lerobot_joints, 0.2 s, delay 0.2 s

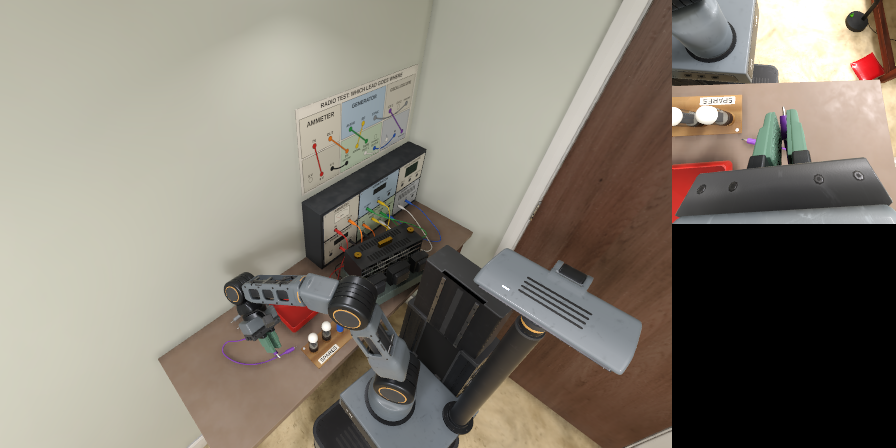R joints 59 20 94 21 106 15, 297 -266 154, -2 70 -71, 97 19 16, 10. Torso joints 365. Base. Camera 435 188 1039, -46 -57 -68, -79 62 1
{"j1.pos": 58.8, "j2.pos": 20.3, "j3.pos": 93.5, "j4.pos": 21.2, "j5.pos": 106.0, "j6.pos": 14.6, "grip.pos": 11, "t1.pos": 365.3, "forward.pos": 0.0, "left.pos": 0.0, "turn_left.pos": 0.0}

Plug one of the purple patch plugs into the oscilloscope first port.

{"j1.pos": 66.6, "j2.pos": 5.5, "j3.pos": 91.5, "j4.pos": 45.3, "j5.pos": 103.2, "j6.pos": 36.6, "grip.pos": 0, "t1.pos": 365.3, "forward.pos": 0.2, "left.pos": 0.0, "turn_left.pos": 0.0}
